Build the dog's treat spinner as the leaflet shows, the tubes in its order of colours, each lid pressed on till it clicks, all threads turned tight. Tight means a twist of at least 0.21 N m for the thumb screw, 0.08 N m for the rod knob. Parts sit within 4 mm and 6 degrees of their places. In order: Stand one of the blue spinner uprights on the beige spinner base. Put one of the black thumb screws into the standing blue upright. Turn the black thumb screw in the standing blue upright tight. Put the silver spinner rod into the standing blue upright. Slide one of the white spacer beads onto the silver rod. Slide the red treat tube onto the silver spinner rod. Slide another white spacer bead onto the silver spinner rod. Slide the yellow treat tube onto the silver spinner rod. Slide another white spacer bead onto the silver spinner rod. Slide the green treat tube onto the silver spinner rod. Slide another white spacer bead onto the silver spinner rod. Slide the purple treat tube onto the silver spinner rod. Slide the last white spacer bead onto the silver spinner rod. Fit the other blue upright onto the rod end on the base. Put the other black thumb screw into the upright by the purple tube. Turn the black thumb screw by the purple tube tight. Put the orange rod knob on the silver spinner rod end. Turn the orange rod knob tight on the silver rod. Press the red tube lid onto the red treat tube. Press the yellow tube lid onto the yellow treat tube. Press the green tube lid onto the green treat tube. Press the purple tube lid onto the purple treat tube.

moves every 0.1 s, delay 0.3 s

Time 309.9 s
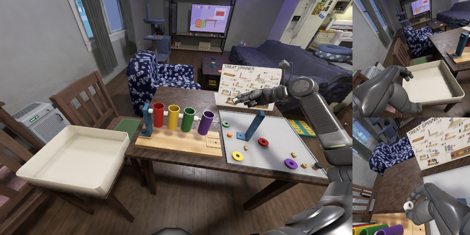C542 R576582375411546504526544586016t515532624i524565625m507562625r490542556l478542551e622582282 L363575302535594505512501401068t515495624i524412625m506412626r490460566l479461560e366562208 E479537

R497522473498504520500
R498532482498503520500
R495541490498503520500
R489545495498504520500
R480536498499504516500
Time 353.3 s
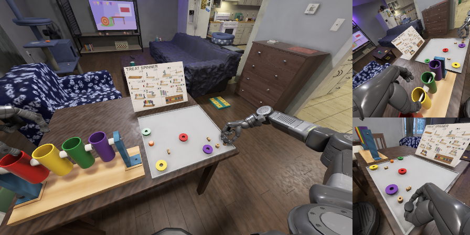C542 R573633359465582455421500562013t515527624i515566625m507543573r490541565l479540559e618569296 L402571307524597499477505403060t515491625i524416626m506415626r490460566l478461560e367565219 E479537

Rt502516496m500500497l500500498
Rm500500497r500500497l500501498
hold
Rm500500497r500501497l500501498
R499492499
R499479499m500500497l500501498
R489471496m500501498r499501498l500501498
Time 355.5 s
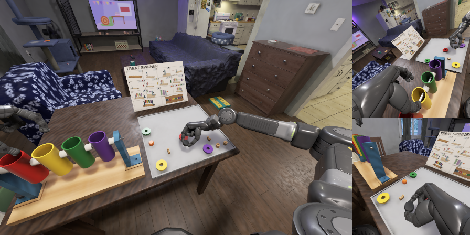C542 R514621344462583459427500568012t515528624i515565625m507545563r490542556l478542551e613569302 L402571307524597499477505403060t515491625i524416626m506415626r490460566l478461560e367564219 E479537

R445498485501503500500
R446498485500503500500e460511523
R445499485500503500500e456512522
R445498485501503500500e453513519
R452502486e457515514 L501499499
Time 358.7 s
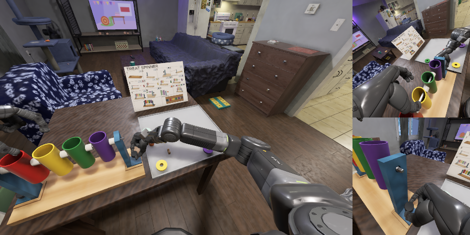C542 R459623330458583463433500574013t515528624i515565625m507545563r490542556l478542551e573599316 L403571307524597499477505403060t515491625i524416626m506415626r490460566l478461560e368564219 E479537

Re484524481
hold
hold
hold
R502501500
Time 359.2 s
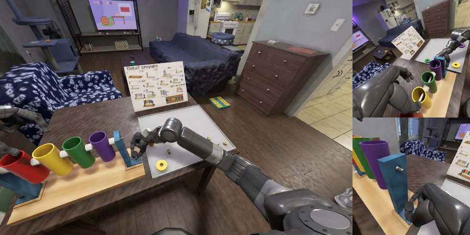C542 R459623330458583462433500574013t515528624i515565625m507546563r490543556l478542551e565613305 L403571307524597499477505403060t515491625i524416626m506415626r490460566l478461560e368564219 E479537

R502503500500500499500
R502505500
R502505500
R502508500
R502509500
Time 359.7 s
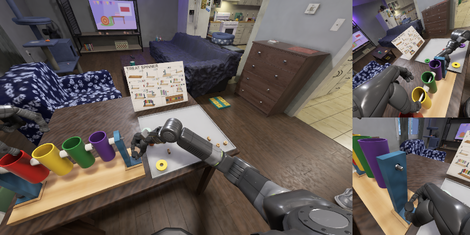C542 R460624330459583463433500574013t515528624i515565625m507546563r490543556l478542551e565614305 L403571307524597499477505403060t515491625i524416626m506415626r490460566l478461560e368564219 E479537

R500506499
R498502498
hold
R501500499
R502504500
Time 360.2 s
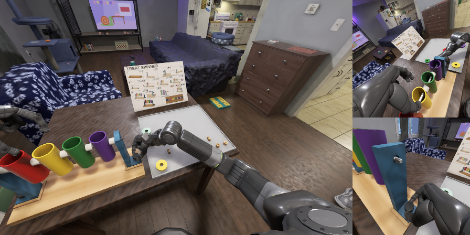C542 R460628330459583463433501574013t515528624i515565625m507546563r490543556l478542551e565615303 L403571307524597499477505403060t515491625i524416626m506415626r490460566l478461560e368564219 E479537

R502507500500502500500
R502506499500508500500
R502502498500516500500
R503501498500520500500
R503501498500522500500
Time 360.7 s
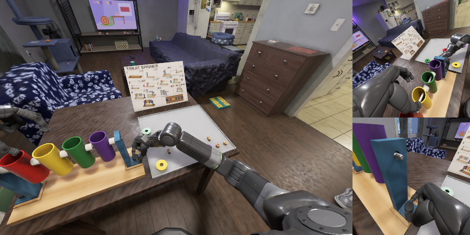C542 R459630330459583463434501575013t515527624i515565625m507546563r490543556l478542551e565616303 L403571307524597499477505403060t515491625i524416626m506415626r490460566l478461560e368564219 E479537

R502501498500522500500
R502501498500521499500
R502501498500514499500
hold
R501501500500501500500
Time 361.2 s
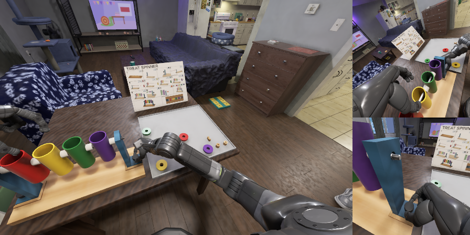C542 R459630330449583479463500593013t515527624i515565625m507546562r490543556l478542551e563622295 L403571307524597499477505403060t515491625i524416626m506415626r490460566l478461560e368564220 E479537

hold
hold
Rt500509498i501493498
Rt499500500i500499500
Rt500499500i500501500
Rt500498500i500501500
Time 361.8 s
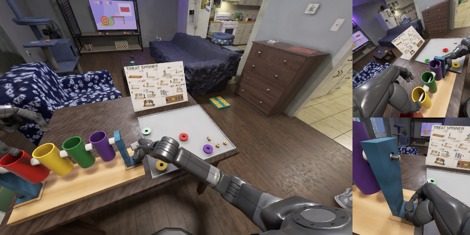C542 R459630330447583484471500596013t514527624i515565625m507546562r490543556l478542551e561624292 L403571307524597499477505403060t515491625i524416626m506415626r490460566l478461560e368564220 E479537

Rt500498500i500502500
Rt500498500i500503500
Rt500497500i500504500
Rt500497500i500502500m500499502r500499501l500499501
Ri500502500m500498506r500497503
Rm500498507r500498506l501498505
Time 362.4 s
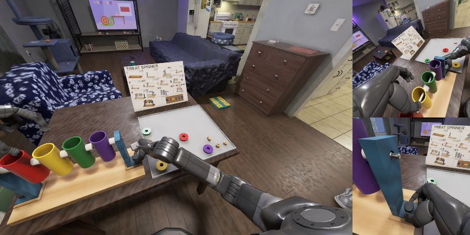C542 R459631330448584484471500596018t514524624i515569625m507546562r490543556l478542551e561624292 L403571307524597499477505403060t515491625i524416626m506415626r490460566l478461560e368564220 E479537

Rt501500500i500502500m500499507l501499503
Rm499500506r500500503l501499506
Rr500500502
Rr500500502l500499504
Rr500500502
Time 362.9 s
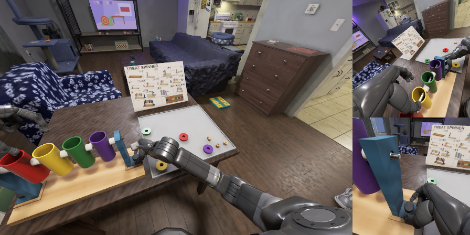C542 R459631330447583484471500596021t515521624i515572625m507543571r490540562l479540555e561624292 L403571307524597499477505403060t515491625i524416626m506415626r490460566l478461560e368564220 E479537

Rr500500502
R501499505499495503500r500500502
R500498510499491505500m500500501
R496498509498493506500
R492499500498497505500
R497499486498500505500
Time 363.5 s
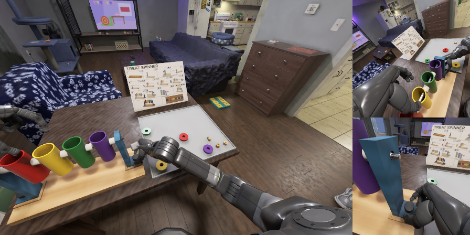C542 R459631330447583482469501595022t515521624i515573625m506543573r490540565l478539560e562624292 L403571307524597499477505403060t515491625i524416626m506415626r490460566l478461560e368564220 E479537

R505499477499500505500t501506499
R513499484499500504500
R515499498499500504500t500501500
R518500503498500504500i500496500
R518500503498500504500i500493500
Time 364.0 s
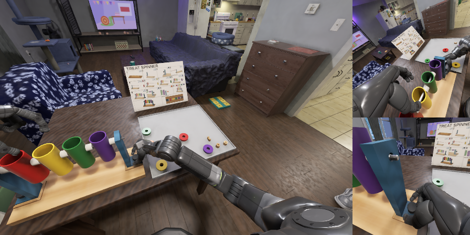C542 R458630327441577476463500593022t515521624i515573625m506543574r490540566l478539560e564625290 L403571307524597499477505403060t515491625i524416626m506415626r490460566l478461560e368564219 E479537

R508500515498500504500t500499500i500491499
R496500528498500504500i500490499
R489500521498500504500i500496499
R489500502498500504500i500501500
R487500491499501504500
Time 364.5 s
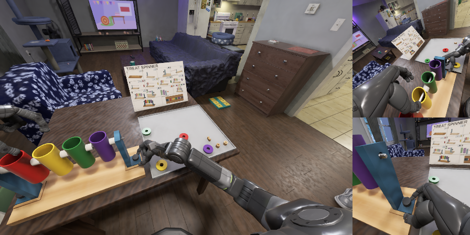C542 R464630329436573474463500593022t515522624i515574626m506543574r490540566l478539560e572624288 L403571307524597499477505403060t515491625i524416626m506415626r490460566l478461560e367564220 E479537

R486501490499501504500t503503500
R493501483499501504500t504505500i500501500
R504500477499500504500t503507500
R513499484498500505500t501504500
R516499498498500505500t499500500
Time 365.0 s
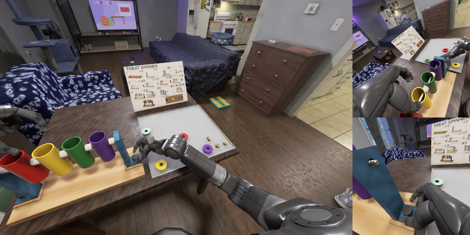C542 R458630332432568472463500593025t513517624i515571625m506543574r490540566l478539560e567625289 L402571307524597499477505403060t515491625i524416626m506415626r490460566l478461560e367564220 E479537

R518500503498500504500
R518500503498500503500i499494500
R508501515498500504500i500492499
R496501528499500504500i500490499
R489500521i500496500
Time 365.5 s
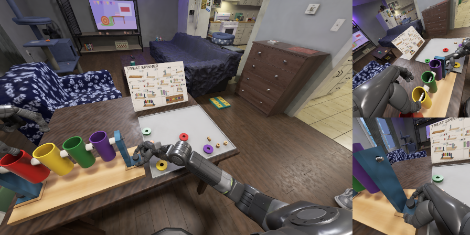C542 R462630327427562471463500593024t515522624i515578626m506543574r490540566l478539560e573626284 L403571307524597499477505403060t515491625i524416626m506415626r490460566l478461560e368564219 E479537

R488499502i500500501
R487499491i500502500
R485500489t502504500
R492500483t503506500
R503500476t503507500e507505485
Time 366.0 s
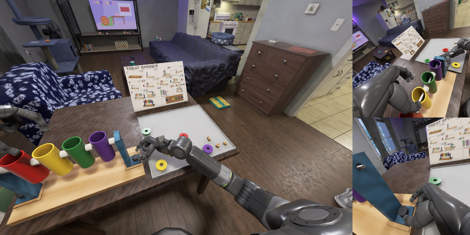C542 R461630334424558470462500593024t513518624i515571626m506543574r490540566l478539560e572624287 L403571307524597499477505403060t515491625i524416626m506415626r490460566l478461560e367564219 E479537

R513500484t502503500
R516499498t500499500
R517499503
R517499503t499499500i500493500
R507500515i500492499
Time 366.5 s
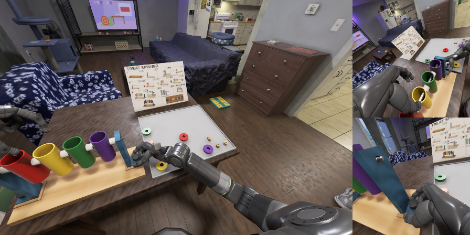C542 R459631326424558470463500593022t516523624i515576626m506543574r490540566l478539560e572627283 L403571307524597499477505403060t515491625i524416626m506415626r490460566l478461560e368564220 E479537

R496500528i500490499
R489499520i500495499
R488499501i500501500
R487499491
R484500490
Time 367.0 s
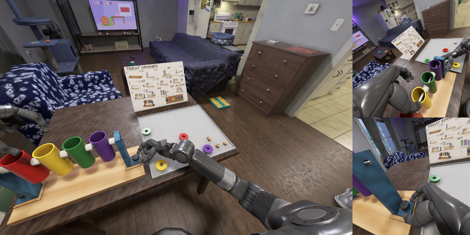C542 R463631333424558470463500593021t515521624i515571625m506543574r490540566l478539560e575624287 L403571307524597499477505403060t515491625i524416626m506415626r490460566l478461560e367565220 E479537

R492500483t503505500
R503500477t503507499
R513499484t501504499
R516498498t499500500
R517499503
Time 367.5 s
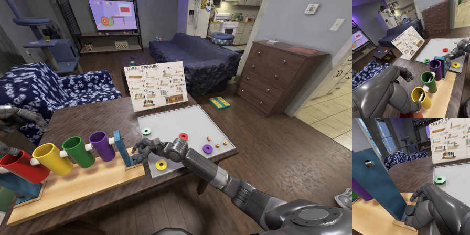C542 R457631330424558469462500593023t514519625i515572625m506543574r490540566l478539560e570626286 L403571307524597499477505403060t515491625i524416626m506415626r490460566l478461560e367564220 E479537

R517499503i500494500
R507500514t500499500i500492499
R497500529i500491499
R493499527i500496499
Ri500501500
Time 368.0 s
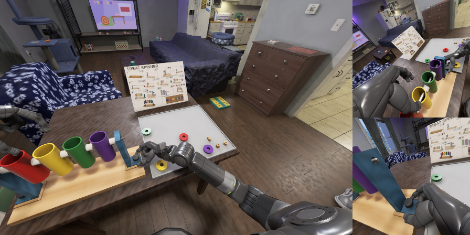C542 R463631327424558470463500593024t515522624i515578626m506543574r490540566l478539560e576626283 L403571307524597499477505403060t515491625i524416626m506415626r490460566l478461560e368564219 E479537

hold
Rt501504500
hold
R498499497t501504500
R494499491t501504500
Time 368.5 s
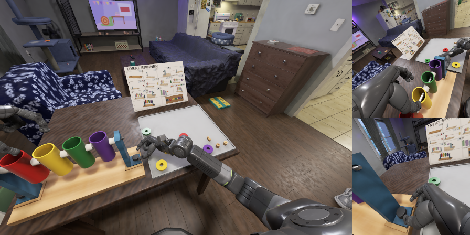C542 R462631335424558469462500593024t514518624i515572625m506543574r490540566l478539560e574623288 L403571307524597499477505403060t515491625i524416626m506415626r490460566l478461560e368564219 E479537

R489500488
R483500489t503504500
R486500486
R497500478t504508499
R508500479t503508499
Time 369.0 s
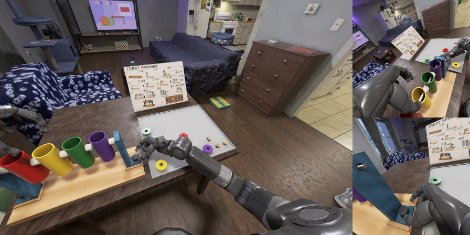C542 R460631333424558470463500593023t512519625i515572625m506543574r490540566l478539560e572624287 L402571307524597499477505403060t515491625i524416626m506415626r490460566l478461560e367565219 E479537

R514499492t500501500
R516498502t499497500
R519499502
R514500508i500493499
R501500523i500491499
